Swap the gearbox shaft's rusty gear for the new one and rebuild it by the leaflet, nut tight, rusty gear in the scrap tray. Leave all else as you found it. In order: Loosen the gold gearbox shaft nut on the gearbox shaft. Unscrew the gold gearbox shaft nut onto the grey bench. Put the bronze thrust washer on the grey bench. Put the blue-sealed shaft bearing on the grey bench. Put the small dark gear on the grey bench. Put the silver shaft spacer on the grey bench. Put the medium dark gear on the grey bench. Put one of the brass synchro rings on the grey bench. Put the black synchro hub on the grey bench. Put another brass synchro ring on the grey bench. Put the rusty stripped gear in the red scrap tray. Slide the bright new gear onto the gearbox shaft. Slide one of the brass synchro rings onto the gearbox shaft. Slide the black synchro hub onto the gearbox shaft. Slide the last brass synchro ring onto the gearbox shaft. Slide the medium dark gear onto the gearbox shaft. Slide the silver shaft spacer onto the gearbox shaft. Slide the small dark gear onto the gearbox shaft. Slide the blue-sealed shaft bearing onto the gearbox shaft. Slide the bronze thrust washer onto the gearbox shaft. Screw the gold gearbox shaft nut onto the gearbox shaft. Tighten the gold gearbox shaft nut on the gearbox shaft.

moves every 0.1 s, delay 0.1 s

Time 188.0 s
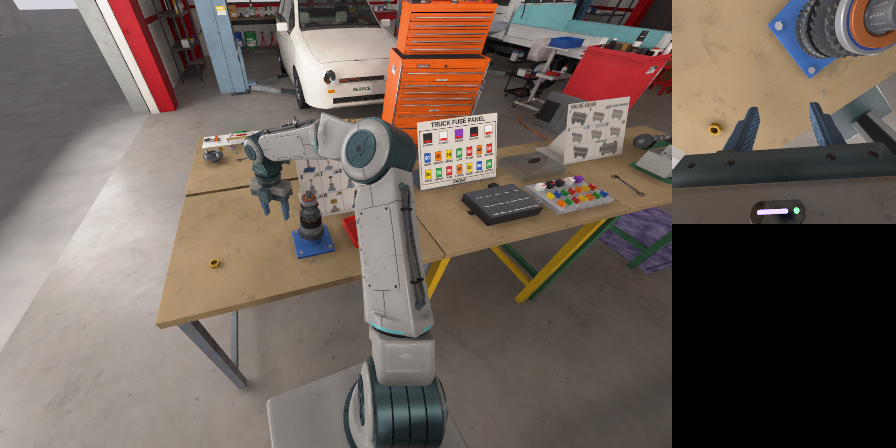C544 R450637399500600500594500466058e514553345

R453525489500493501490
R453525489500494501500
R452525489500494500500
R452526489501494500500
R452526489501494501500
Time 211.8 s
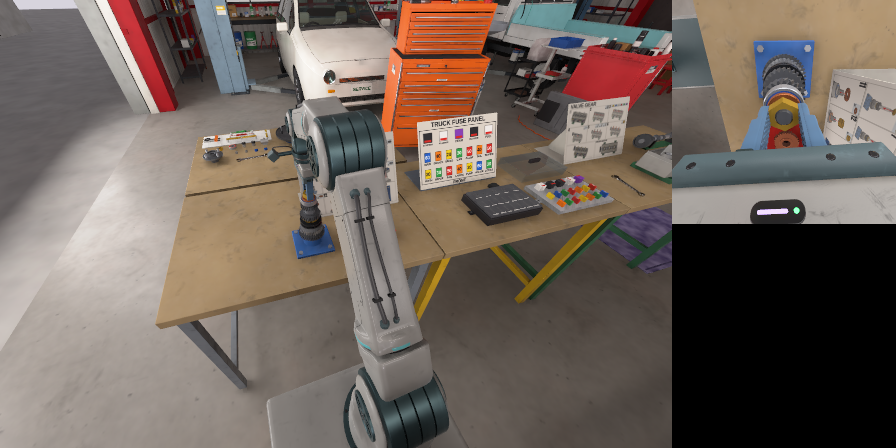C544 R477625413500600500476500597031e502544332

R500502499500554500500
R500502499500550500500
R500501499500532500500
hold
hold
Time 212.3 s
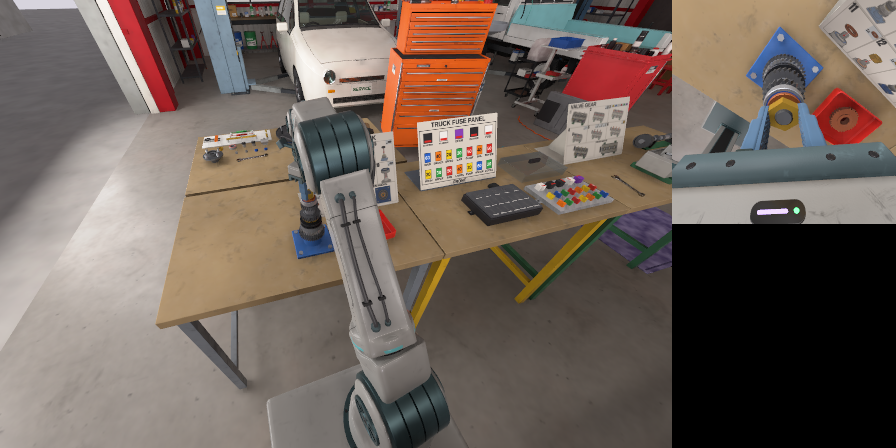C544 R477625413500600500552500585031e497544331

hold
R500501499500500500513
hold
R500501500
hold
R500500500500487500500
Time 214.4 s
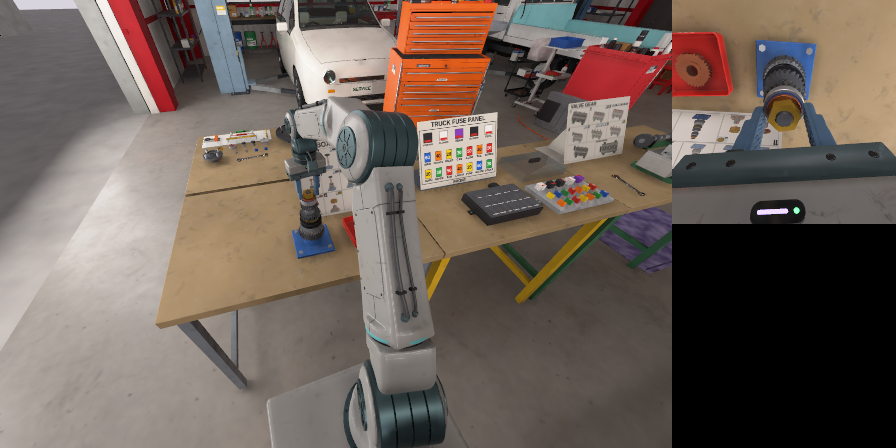C544 R477625413500600500413500451044e513545336

R500499500500445500500
R500500500500445500500
R501501500500446500500
R500500500500446500500
R499499500500446500500
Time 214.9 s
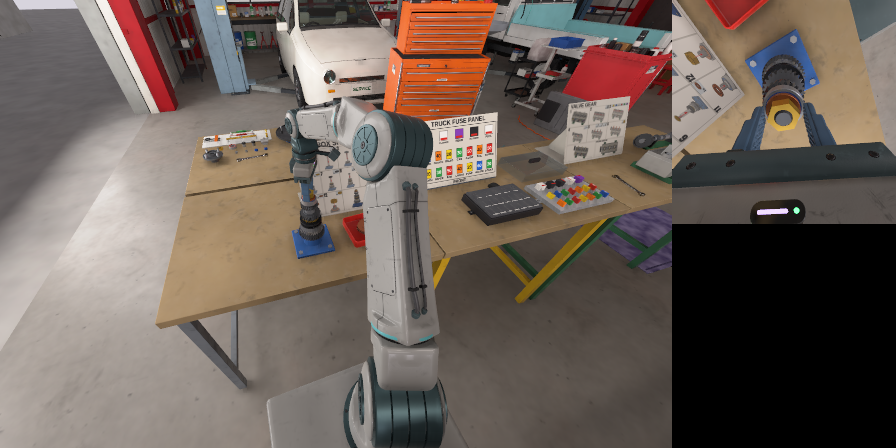C544 R477625413500600500495500400044e519546339

R500500500500446500500
R501500500500446500500e515506507
R500500500500446500500
R500500500500446501500
R500500500500446501500
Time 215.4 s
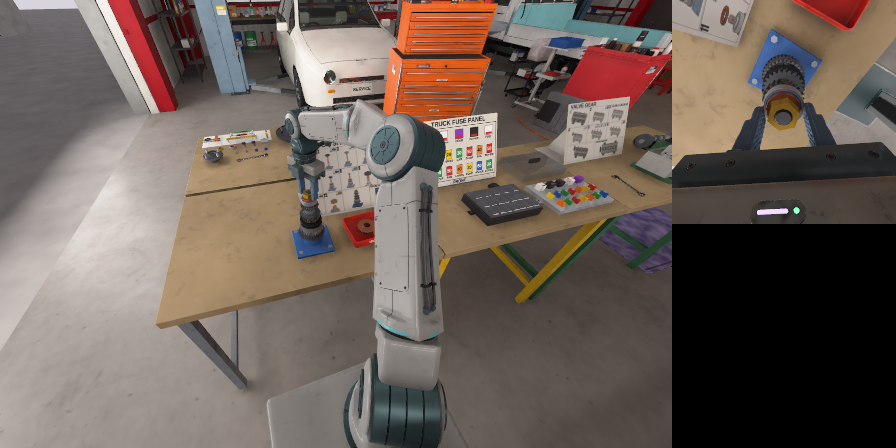C544 R477626413500600500582500443044e526550342

R500500500501458500500
R500500500501479500500
hold
hold
R500500500500500500477
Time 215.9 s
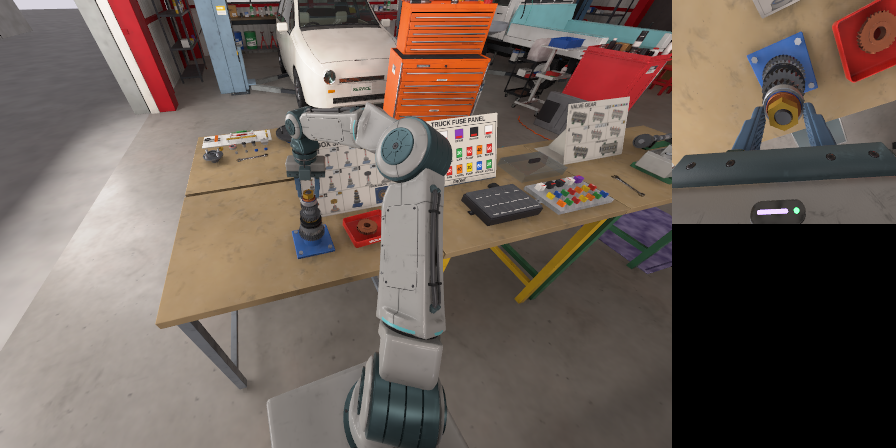C544 R477626413500600500600500498044e530552344

hold
hold
hold
R500500500500504500490
R500500500500523500490
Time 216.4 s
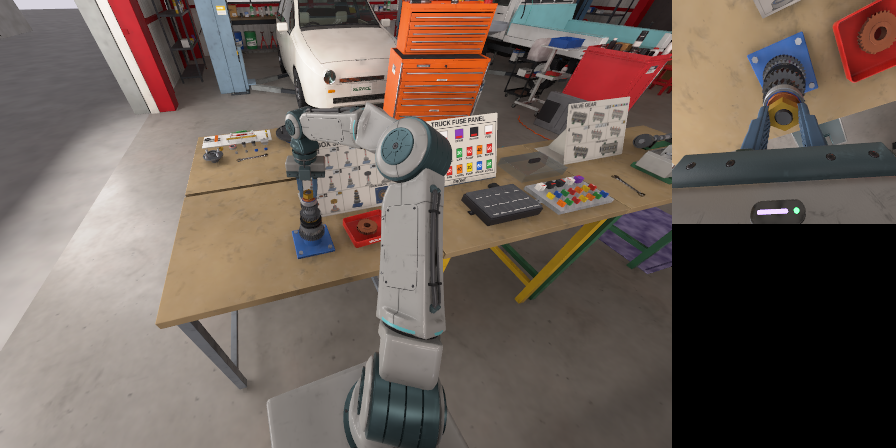C544 R477626413500600500600500498031e530552344

R500500500499543500500
R500500500499552500500
R500500500500554500500e490494495
R500500500500555500500
R501500500499555500500
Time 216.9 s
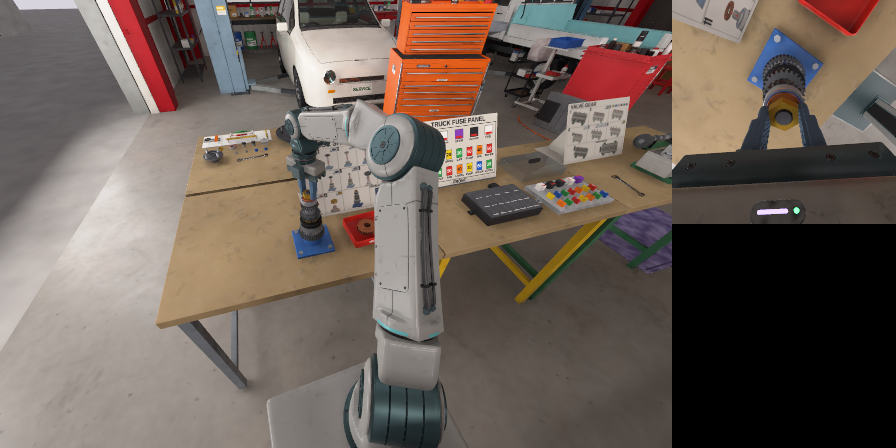C544 R477626413500600500574500432031e525549342

R501500500500554500500
R501500499500554500500
R501500499500554500500
R501500499500554500500
R501501499500554500500
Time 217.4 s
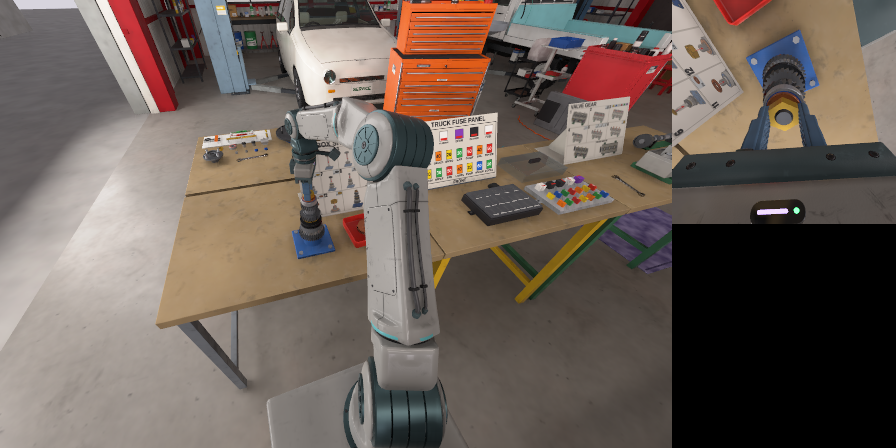C544 R477626413500600500482500402031e518546338

R501501499500554500500
R501501499500555500500
R501501499500555500500
R501501499500554500500e492499496
R501501499500554500500
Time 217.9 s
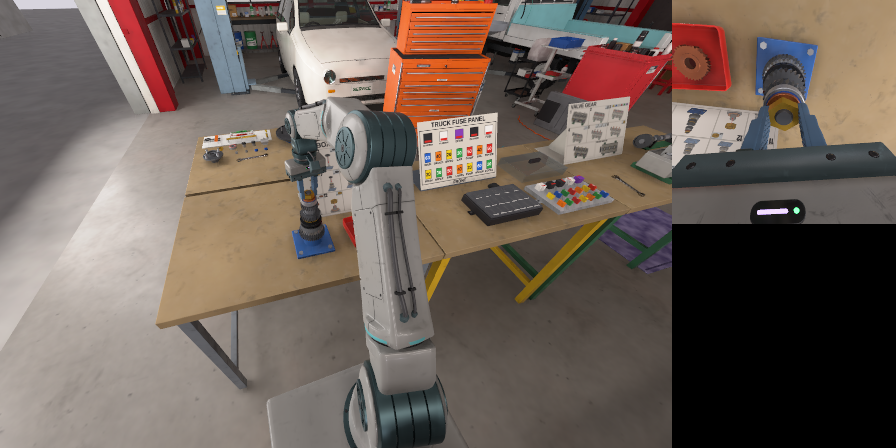C544 R477626414500600500407500463031e512544336

R500501499500554500500
R500501499500554500500
R500501499500554500500
R500501499500554500500
R500501499500555500500
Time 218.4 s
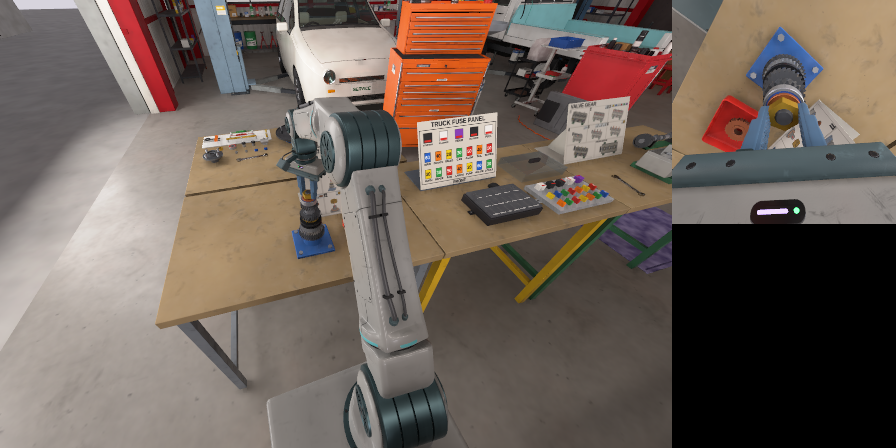C544 R477625414500600500419500558031e506544334

R500501499500555500500
R500501499500554500500
R500501499500554500500
R500501499500554500500
R500501499500550500500
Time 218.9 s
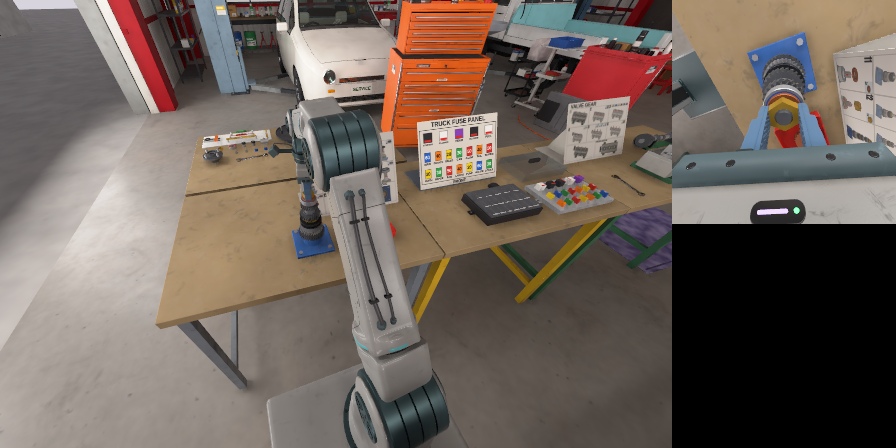C544 R477625413500600500506500600031e500544332

R500501499500532500500
R500501499500512500500
hold
hold
R500501499500499500513
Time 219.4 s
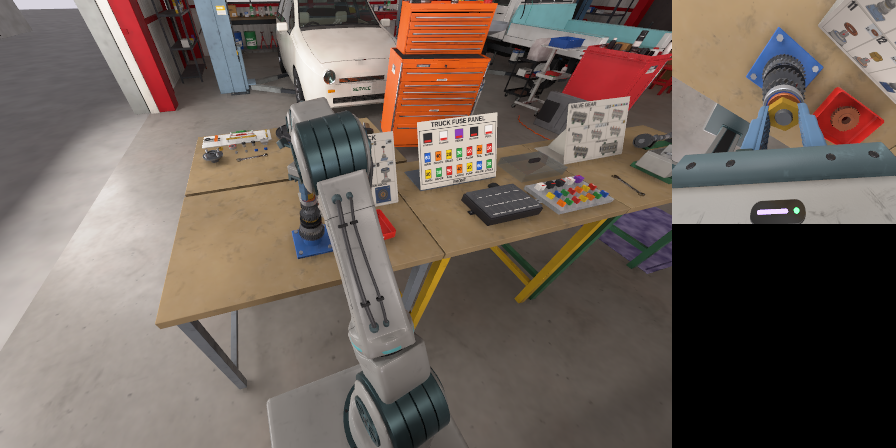C544 R477625413500600500553500585031e496544331

hold
R500501500
hold
R500500500500488500500
R500500500500467500500e511499503
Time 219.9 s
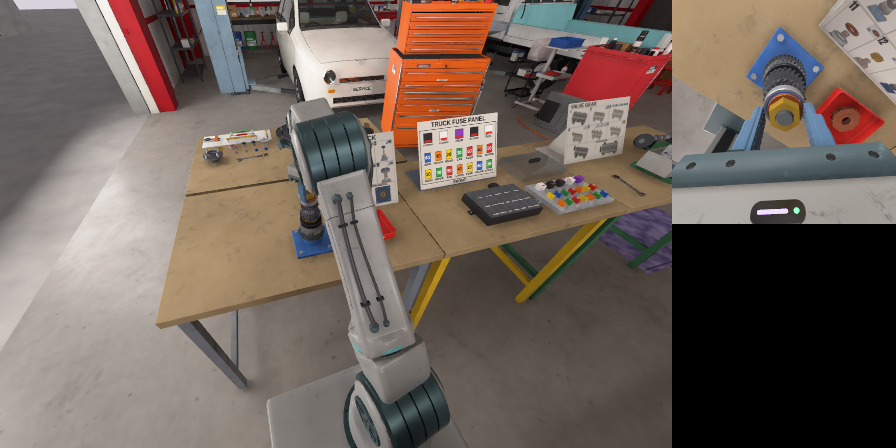C544 R477626413500600500550500586044e496544331

R501500500500451500500
R501500500500446500500
R500499500500446500500
R500499500500446500500
R500500500500446500500
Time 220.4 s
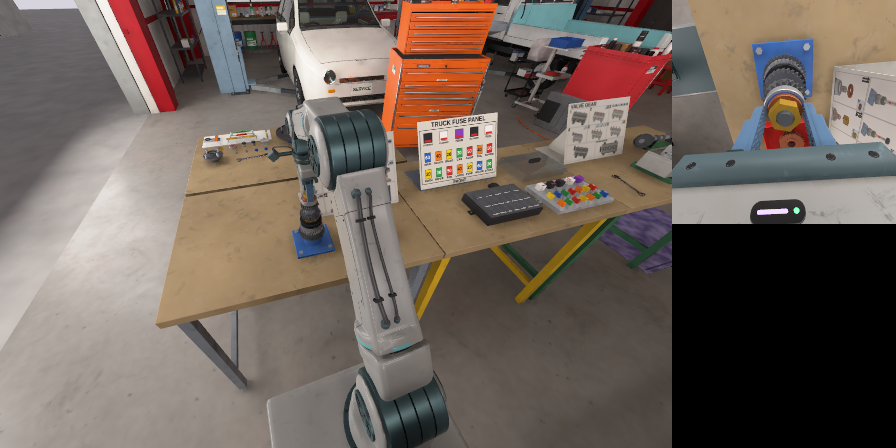C544 R477626413500600500464500593044e502544332

R500500500500446500500
R500500500500445500500
R500500500500445500500
R500500500499446500500
R500500500499446500500
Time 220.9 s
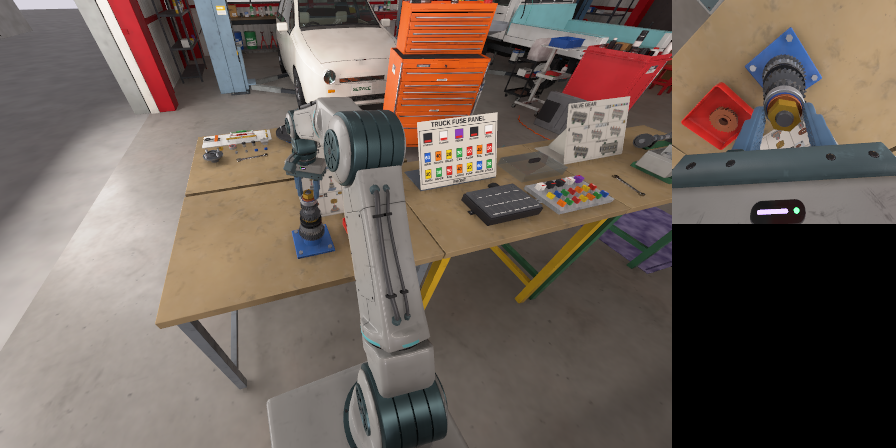C544 R477626413500600500402500518044e508544334

R500500500500446500500
R500499500500446500500
R500499500500446500500e515502506
R500500500500446500500
R501500500500446500500
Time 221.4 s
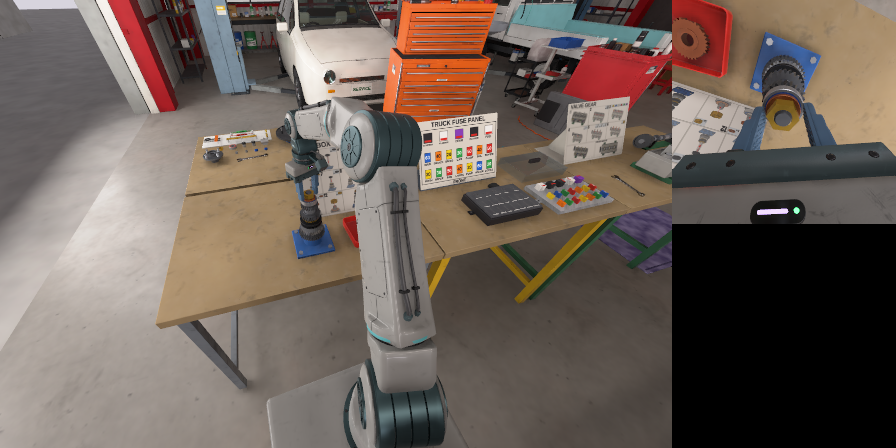C544 R477626413500600500432500427044e514545337

R500500500500446500500
R500500500500446500500
R500500500500446500500
R500500500500446501500
R500500500500446501500
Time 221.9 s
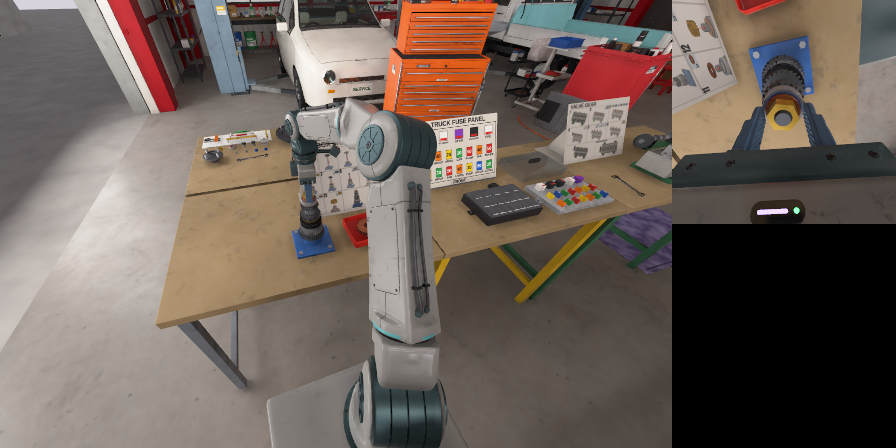C544 R477626413500600500525500403044e521547340

R500500500500446500500
R500500500501445500500
R500500500501445500500e514509507
R501499500500446500500
R500500500500458500500
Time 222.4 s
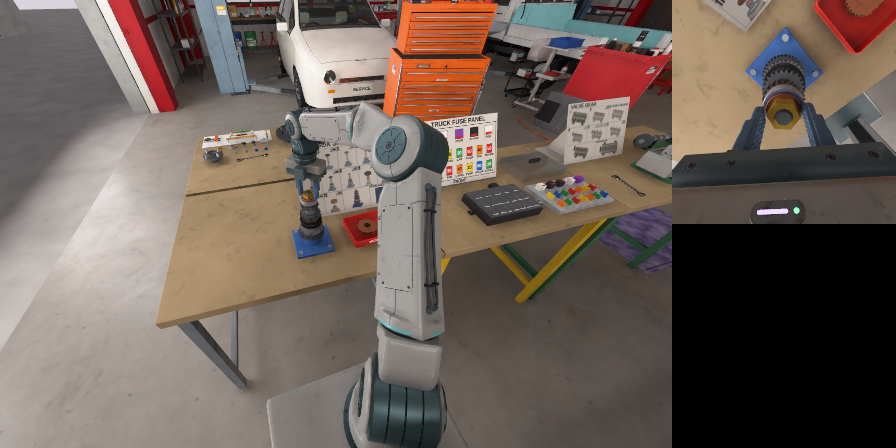C544 R477626413500600500595500470044e527550343

R499500500500479500500
hold
hold
R500500500500501500477
hold
